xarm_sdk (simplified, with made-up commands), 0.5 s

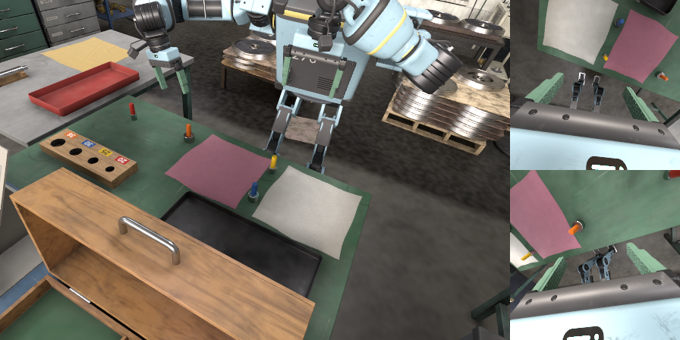R 428 -406 158, 2 29 -96, -35 -90 -27, 110. L 498 25 310, 0 0 -100, 0 -100 0, 110. Base. Camera 1186 88 634, -71 -17 -68, -33 94 11
right.set_servo_cartesian([428.1, -406.0, 158.0, -164.0, 4.9, -19.9])
right.set_gripper_position(850)
left.set_servo_cartesian([497.9, 24.6, 309.8, 179.9, 0.0, 0.0])
left.set_gripper_position(850)
base.move(0.0, 0.0, 0.0)

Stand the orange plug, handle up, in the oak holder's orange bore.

right.set_servo_cartesian([454.7, -363.8, 133.4, -171.4, 3.0, -11.8])
left.set_servo_cartesian([497.9, 24.7, 309.9, 179.9, 0.0, 0.0])
